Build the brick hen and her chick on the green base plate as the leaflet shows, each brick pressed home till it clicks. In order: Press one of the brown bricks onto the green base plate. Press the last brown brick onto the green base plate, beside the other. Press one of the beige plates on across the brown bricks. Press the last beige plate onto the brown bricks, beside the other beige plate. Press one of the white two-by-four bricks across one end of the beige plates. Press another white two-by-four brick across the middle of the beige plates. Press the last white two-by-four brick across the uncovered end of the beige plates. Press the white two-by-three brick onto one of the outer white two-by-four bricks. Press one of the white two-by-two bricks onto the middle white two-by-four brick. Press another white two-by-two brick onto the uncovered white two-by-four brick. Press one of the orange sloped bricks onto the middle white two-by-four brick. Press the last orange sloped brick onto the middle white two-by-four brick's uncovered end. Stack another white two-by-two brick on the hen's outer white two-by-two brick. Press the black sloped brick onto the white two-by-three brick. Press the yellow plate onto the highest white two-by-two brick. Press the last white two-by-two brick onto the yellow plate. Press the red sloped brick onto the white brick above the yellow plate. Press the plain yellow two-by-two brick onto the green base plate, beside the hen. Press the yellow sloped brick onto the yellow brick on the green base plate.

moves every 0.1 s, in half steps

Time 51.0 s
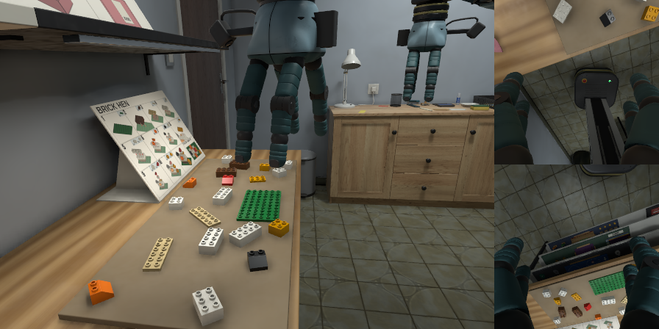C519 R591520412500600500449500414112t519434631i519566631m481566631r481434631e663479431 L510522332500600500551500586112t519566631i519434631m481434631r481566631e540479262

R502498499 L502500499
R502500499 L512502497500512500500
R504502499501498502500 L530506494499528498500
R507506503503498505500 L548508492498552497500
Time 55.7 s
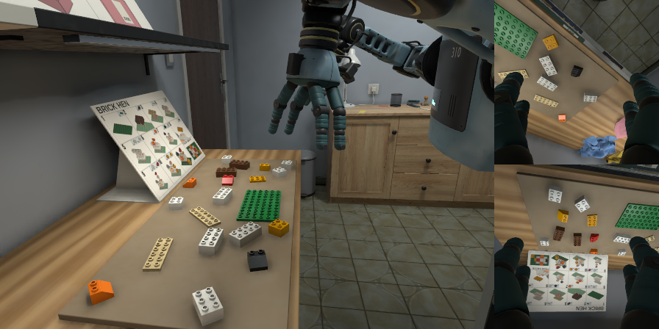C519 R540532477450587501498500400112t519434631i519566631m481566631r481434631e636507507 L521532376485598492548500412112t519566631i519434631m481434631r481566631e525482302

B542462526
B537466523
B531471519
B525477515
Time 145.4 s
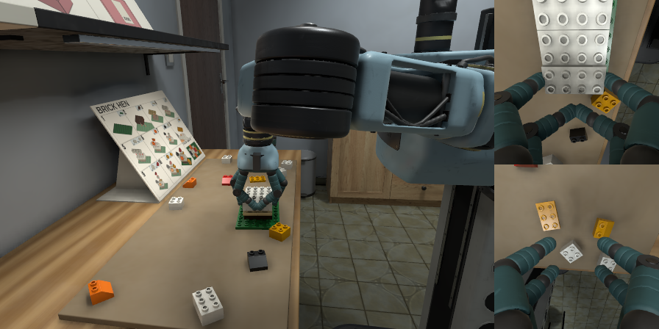C519 R514564475500600500508500600044t519470631i519530631m481530630r481471631e570508527 L503574395498600500599502489056t520533630i519461631m481495623r481504623e513508320

L502514499
L502520499497500499500
L502526499
L500532500494500499500t499453477i501567453
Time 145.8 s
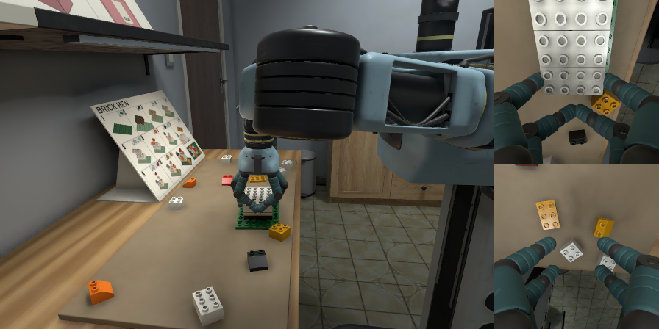C519 R515564475500600500508500600044t519470631i519530631m481530630r481471631e570508527 L504576396497600499599503489056t519532629i519460631m481495623r481504623e512508321

L500530500
hold
hold
hold
hold
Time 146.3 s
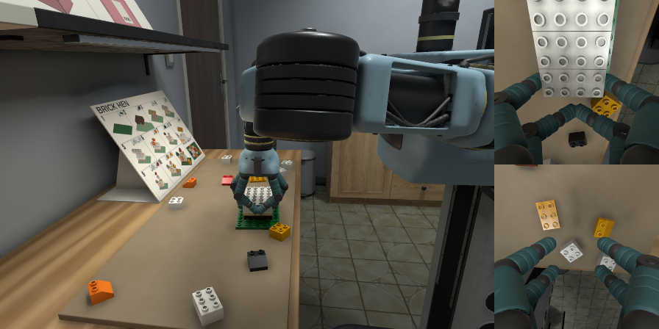C519 R515564475500600500508500600044t519470631i519530631m481530630r481471631e570508526 L504576396497600500599503490056t519532629i519460630m481495623r481504623e512509321

L502512499497500499500t500474492i500543487m500519488r500482488
L502502499500500500500t501500500i500499500m500501500r500501500
L502498499t500502500i500498500m500498500r500502500
Lt500504500i500496500m500496500r500504500
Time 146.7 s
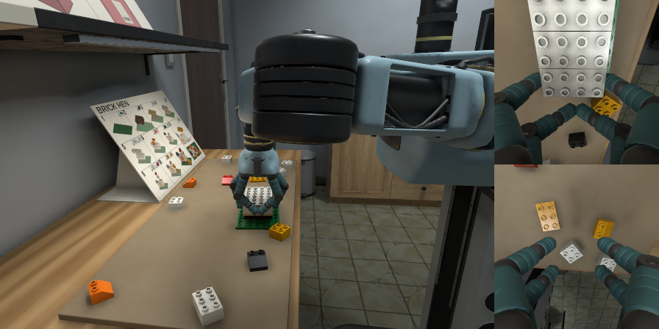C519 R514564475500600500508500600044t519470631i519530631m481530630r481471631e570508526 L503576396497600500599503490061t519535629i519458630m481493624r481507624e512509320

L503496501t500510501i500491500m500482504r500517504
L502492499t500517501i500485500m500469506r500533506
L502474496t500513501i500490500m500468506r500533506
L498458489t500503501i500498500m500476503r500525503e508480490
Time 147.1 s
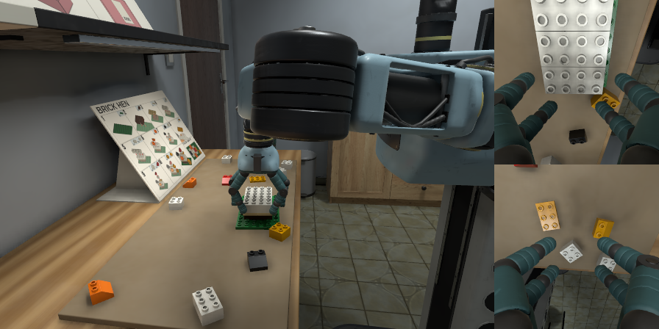C519 R514564475500600500508500600044t519470631i519530631m481530630r481471631e571508527 L504574396497600500599503490087t519550630i519446630m481465630r481535630e512508321

L485458459502494499500i500506500m500486501r500514501e522484464
L472470425501486497500i500508501r500508501e536496435
L457488389501474497500e552510415
L450498370499466498500m500498500e562518409
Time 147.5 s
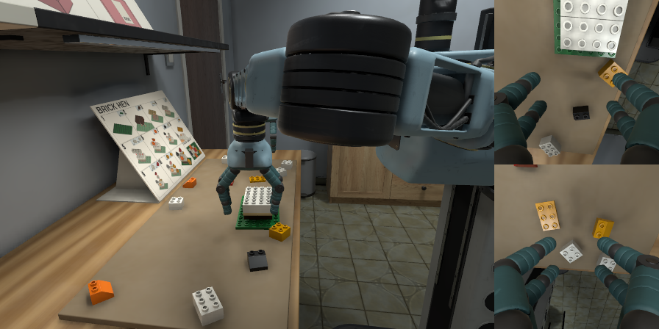C519 R514564475500600500508500600044t519470631i519530631m481530630r481471631e571508527 L498569382498600500600502500077t519546631i519453631m481455631r481546631e518507311

L446508361499458498500r500501500e568526411
L446510358499456498500e570526422
L447514362499456498500e567526434
L450512370500458500500e561522447
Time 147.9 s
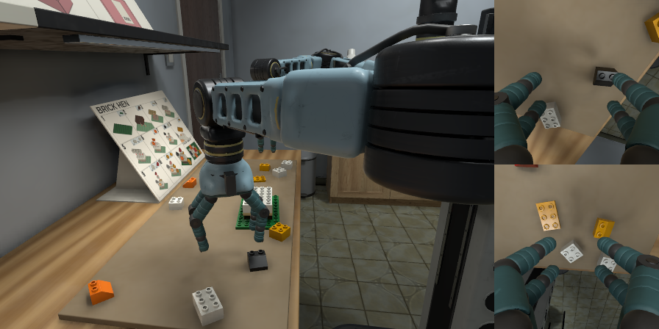C519 R514564475500600500508500600044t519470631i519530631m481530630r481471631e571508527 L488570358500600501597500525076t519546631i519454631m481455631r481546631e531511296

L457510385497466499500
L462508400497474499500
L471506423498484501500
L477504443498490501500
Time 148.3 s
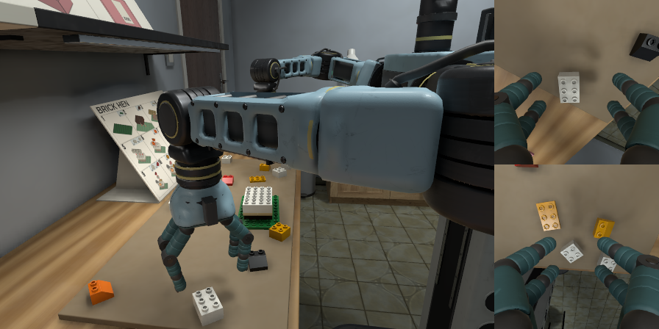C519 R514564475500600500508500600044t519470631i519530631m481530630r481471631e570508527 L482572341500600501592500539076t519546631i519454631m481455631r481546631e539514290

L488502467
hold
hold
L503498501
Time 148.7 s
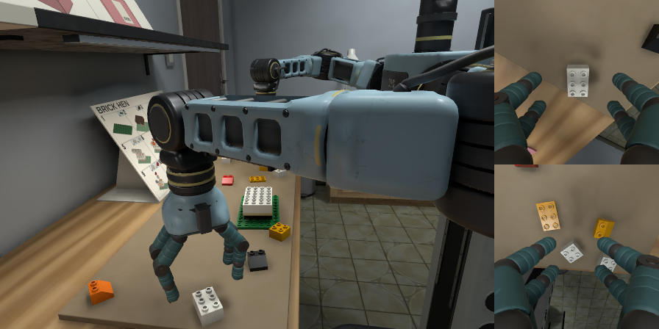C519 R514564475500600500508500600044t519470631i519530631m481530630r481471631e570508527 L481572338500600500591500541076t519546631i519454631m481455631r481546631e540515289

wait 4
L501498502
hold
hold
hold
L506522498
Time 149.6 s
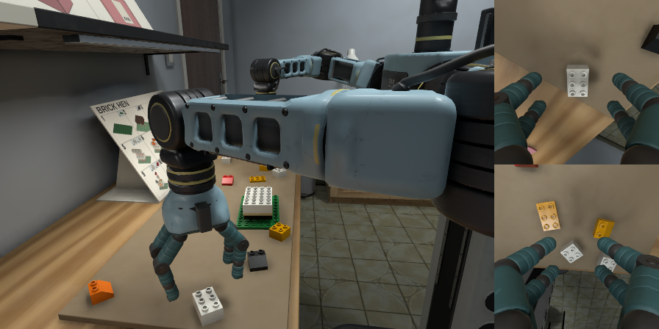C519 R514564475500600500508500600044t519470631i519530631m481530630r481471631e570508527 L481572339500600500591500541076t519546631i519454631m481455631r481546631e540515290

L508544494
L508558494500498500500
L505552497
L504536499
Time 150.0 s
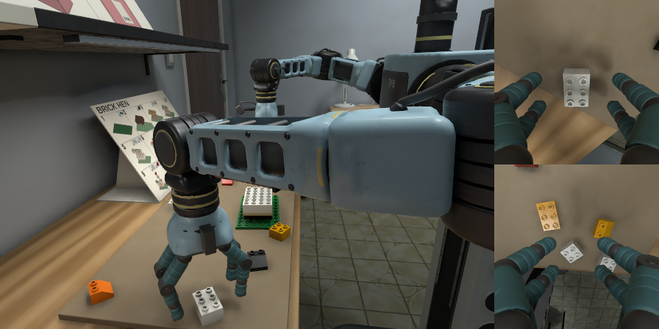C519 R514564475500600500508500600044t519470631i519530631m481530630r481471631e570508527 L482580338500600500591500541076t519546631i519454631m481455631r481546631e540517289

hold
hold
hold
R512506497500484500500t500501500i500499500r500501500 Lt500493500i500505500m500507500r500494500
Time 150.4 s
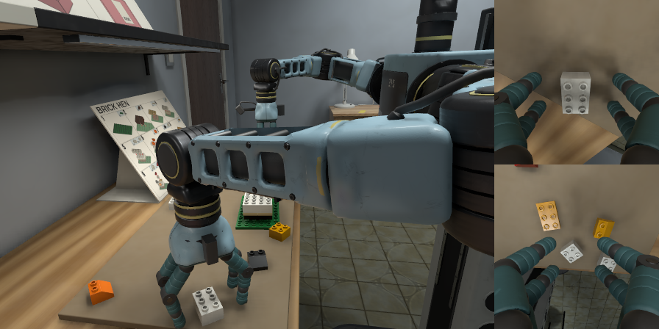C519 R514564475500600500508500600044t519470631i519530631m481530630r481471631e570508527 L482583338500600500591500541076t519546631i519454631m481455631r481546631e540517289

R523514494500466500500t500504499i500494499m500494499r500506499 Lt500487500i500511500m500513500r500488500
R529522493500446500500t500501500i500499500m500499500r500501500 Lt500487500i500511500r500488500
R532526493498434501500r500499500 Lt500488500i500511500m500512500r500488500
R529528493500430500500m500502501 Lt500488500i500512500m500512500r500488500
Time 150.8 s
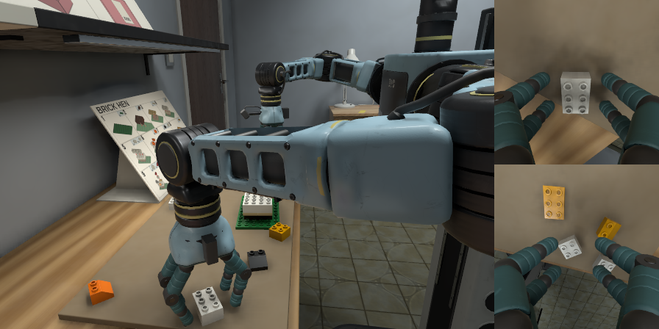C519 R518567474500600500481500598040t519472631i519528630m481528630r481473631e572510528 L482583338500600500591500541052t519533631i519464631m481467631r481535631e540517289

R529528493500434500500e511506505 Lt500488500i500512500m500512500r500488500
R529524493500448500500 Lt500489500i500512500m500512500r500488500
R527518494500464500500 Lt500495500i500506500m500505500r500494500
R521510496500480500500 Lt500497500i500506499m500505500r500494499
